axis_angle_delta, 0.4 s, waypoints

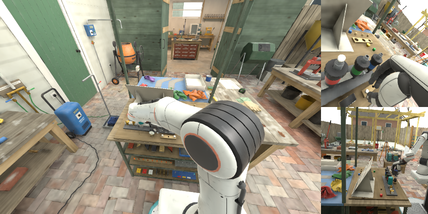R 502 218 99, 3 -3 -100, 53 -84 4, 20, tips 21 45 177, 34 87 178, 8 87 178, -14 57 93, -30 56 84. Base. Head 6 40. Camera 26 167 711, 76 9 -64, 11 -99 0

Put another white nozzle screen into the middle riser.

position: 0.1 -0.9 -2.2; rotation: -0.32 -0.01 -0.95 1.0; thumb: 0.0 0.0 0.0; index: 0.0 0.0 0.0; middle: 0.0 0.0 0.0; ring: 0.0 0.0 0.0; little: 0.0 0.0 0.0
base: 0.0 0.0 0.0
